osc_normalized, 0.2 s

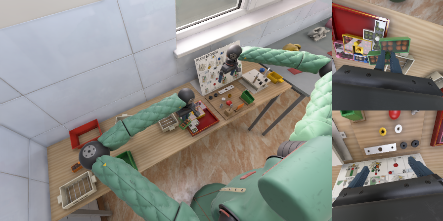R 671 -518 157, 0 0 -100, 5 100 0, 110. L 593 -67 144, 0 0 -100, 11 99 0, 15. Base. Camera 216 272 958, 50 -28 -82, -58 -81 -8

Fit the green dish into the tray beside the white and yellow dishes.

[0.000, -0.002, -0.001, 0.000, 0.000, 0.000, -1.00, -0.128, -0.328, -0.070, 0.000, 0.003, -0.204, 1.00, 0.000, 0.000, 0.000]
